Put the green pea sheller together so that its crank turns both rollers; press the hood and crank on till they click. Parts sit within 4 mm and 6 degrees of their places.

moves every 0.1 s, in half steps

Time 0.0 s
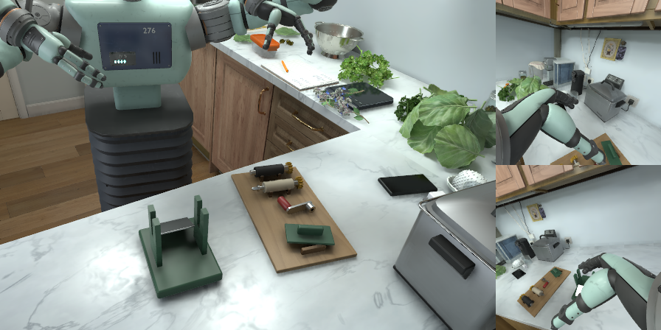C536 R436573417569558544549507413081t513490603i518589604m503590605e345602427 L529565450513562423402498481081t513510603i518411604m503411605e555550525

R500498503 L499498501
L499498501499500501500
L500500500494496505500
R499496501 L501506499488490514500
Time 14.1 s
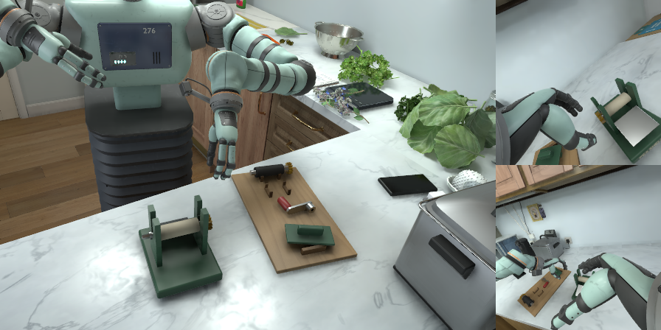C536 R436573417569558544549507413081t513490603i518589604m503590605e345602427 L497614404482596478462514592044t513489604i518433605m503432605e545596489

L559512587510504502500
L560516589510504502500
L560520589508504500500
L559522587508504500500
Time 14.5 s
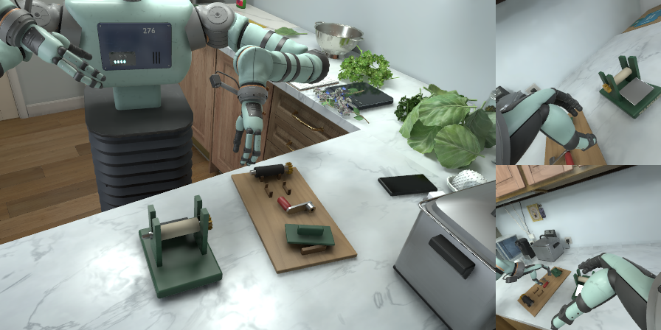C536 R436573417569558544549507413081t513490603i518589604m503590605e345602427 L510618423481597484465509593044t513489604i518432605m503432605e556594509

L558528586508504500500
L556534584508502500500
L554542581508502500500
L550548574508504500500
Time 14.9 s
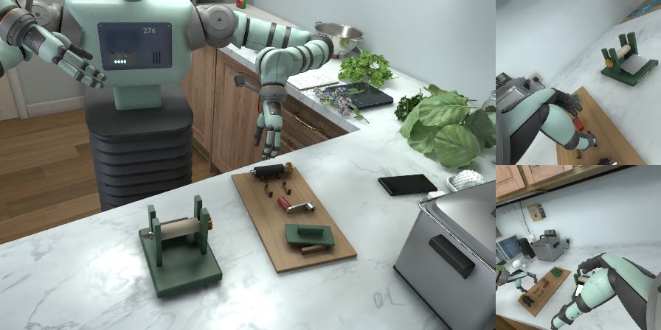C536 R436573417569558544549507413081t513490603i518589604m503590605e345602427 L522625442480597489467504594044t513489604i518432605m503432605e561589533

L540550561
L531550548504502499500
L520540530
L511528517
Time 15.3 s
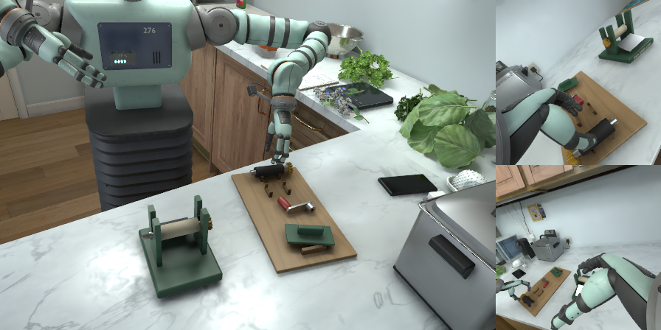C536 R437573417569558544549507413081t513490603i518589604m503590605e345602427 L529636452480598493469501595044t513489604i518432605m503432605e561586545

L504514510
hold
hold
hold
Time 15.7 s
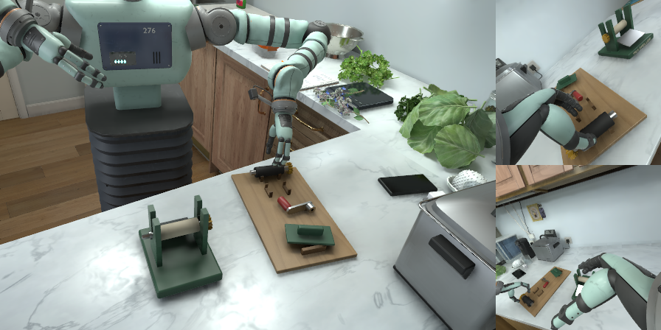C536 R437573417569558544549507413081t513490603i518589604m503590605e345602427 L530638453480598493469501595044t513489604i518432605m503432605e561586547

L496516498t500499500
L493534498501498501500t500490499i500506500m500503500
L494536500t500498500i500502500m500502500
L496532501t500493500i500505500m500503500
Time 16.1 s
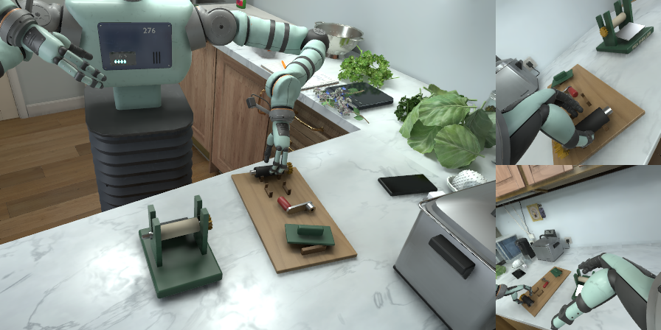C536 R437573417569558544549507413081t513490603i518589604m503590605e345602427 L529645453480598493468500595037t513484604i518436605m503434605e561591545

L497524503t501484497i499511499m500507499
L499514501t500498500i500501500m500501500
L499506501t500505501i500497501
L499502501t500509502m500498501
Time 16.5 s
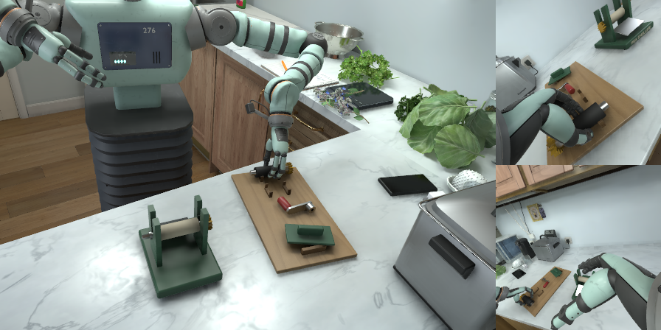C536 R436573417569558544549507413081t513490603i518589604m503590605e345602427 L529649453480598493468500595033t513482604i518437605m503436605e560594545

Lt500507501
Lt500502500
Lt500495500i500504500m500503500
Lt500493500i500506500m500506500
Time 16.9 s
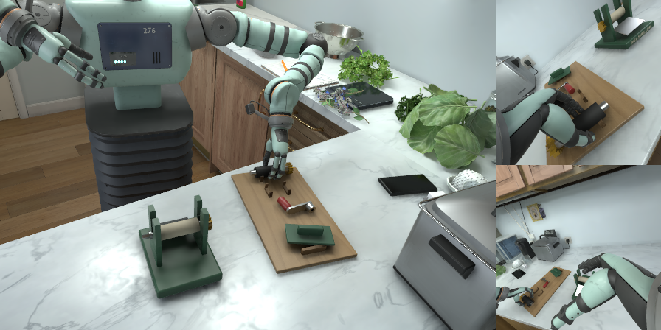C536 R437573417569558544549507413081t513490603i518589604m503590605e345602427 L529649453480598493468500595034t513484605i518437606m503437605e560595545

L499498501i500506500
L499500501t500494500i500506500m500505500
Lt500499500i500506500m500506500
Li500502500m500506500
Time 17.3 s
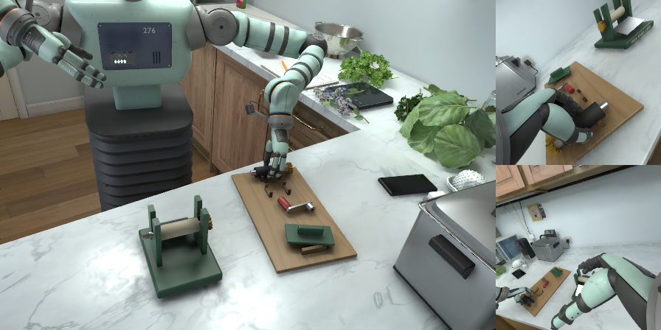C536 R436573417569558544549507413081t513490603i518589604m503590605e345602427 L529649453480598493468500595025t513481605i518443606m503444606e560595545

Lt500498499i500503499m500501499
Lt500490498i500506498m500501499
Lt501483495i500510497m500503498
Lt502479494i499512496m501505498
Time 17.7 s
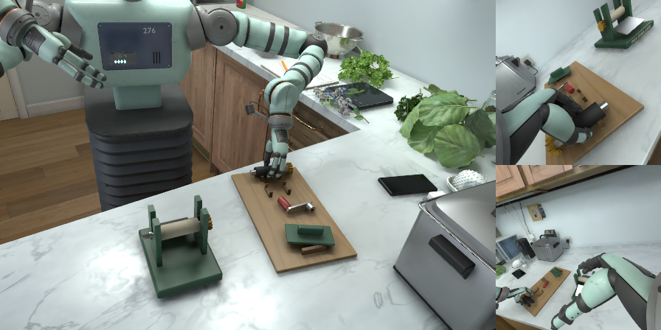C536 R437573417569558544549507413081t513490603i518589604m503590605e345602427 L529649453480598493468500595022t513479604i518444605m503444605e560595545

Li499513496m501506498
Lt502482495
hold
L499492501
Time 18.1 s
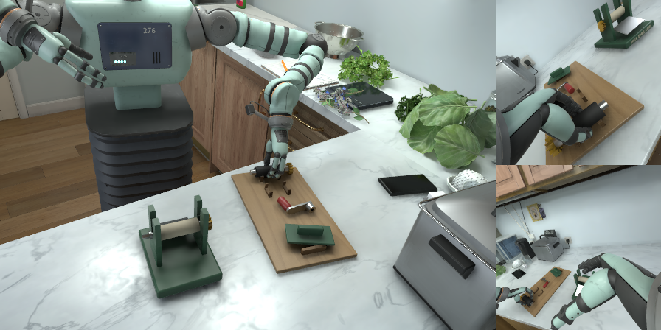C536 R437573417569558544549507413081t513490603i518589604m503590605e345602427 L529649453480598493468500595022t513478604i518444605m504444605e560595545

L499488501
L500478503
L500464503
L497442503
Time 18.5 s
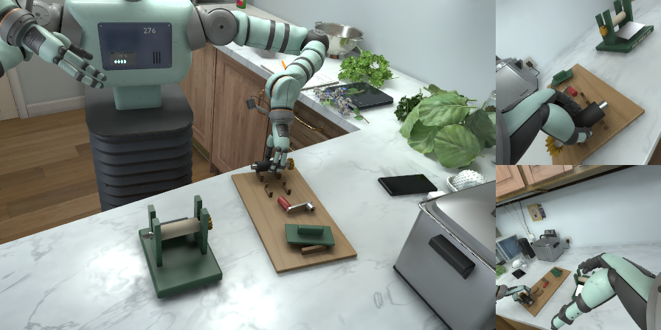C536 R437573417569558544549507413081t513490603i518589604m503590605e345602427 L529644453480598493468500595022t513479604i518444605m504444605e560592546

L496422498499500499500
L485412484497500497500
L473412465493498495500
L458426443486498494500
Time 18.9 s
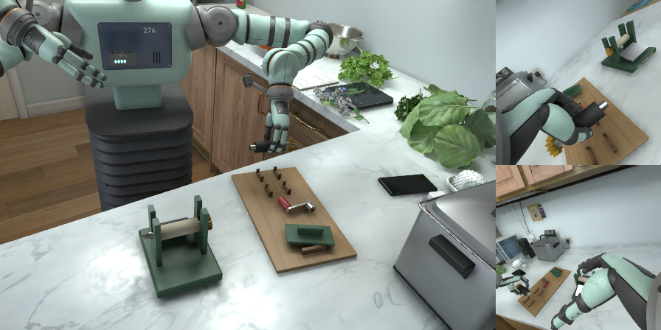C536 R436573417569558544549507413081t513490603i518589604m503590605e345602427 L525626447483598489467505594022t513478604i518444605m504444605e561584541

L446444427482498492500
L441456419482498489500
L439462417482498489500
L438468418481496491500
